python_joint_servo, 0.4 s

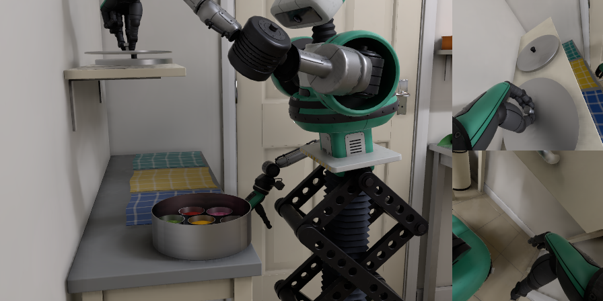R joints -47 12 5 122 17 -41 -11, 193 -256 604, -16 -4 -99, 97 17 -17, 96, tips 15 -12 123, 21 106 124, 4 106 125, -13 107 122, -28 104 102. L joints 107 30 -54 67 97 -97 -22, 557 122 1228, 0 1 -100, -41 91 1, 9, tips 15 -34 124, 24 -58 125, 6 -59 125, -10 -43 56, -22 -42 50. Torso joints 238. Base. Camera 506 1237 1211, -14 -97 -21, -99 15 -2
right.servo_j([-0.816, 0.210, 0.095, 2.122, 0.304, -0.708, -0.197])
right.gripper.move(0.096)
right.move_thumb(0.015, -0.012, 0.123)
right.move_index(0.021, 0.106, 0.124)
right.move_middle(0.004, 0.106, 0.125)
right.move_ring(-0.013, 0.107, 0.122)
right.move_little(-0.028, 0.104, 0.102)
left.servo_j([1.862, 0.527, -0.939, 1.176, 1.701, -1.697, -0.387])
left.gripper.move(0.009)
left.move_thumb(0.015, -0.034, 0.124)
left.move_index(0.024, -0.058, 0.125)
left.move_middle(0.006, -0.059, 0.125)
left.move_ring(-0.010, -0.043, 0.056)
left.move_little(-0.022, -0.042, 0.050)
torso.move(0.238)
base.move(0.000, 0.000, 0.000)

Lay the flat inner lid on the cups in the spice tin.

left.servo_j([1.867, 0.524, -0.938, 1.170, 1.700, -1.700, -0.388])
left.gripper.move(0.000)
left.move_thumb(0.018, -0.052, 0.118)
left.move_index(0.021, -0.047, 0.121)
left.move_middle(0.006, -0.050, 0.121)
left.move_ring(-0.011, -0.043, 0.055)
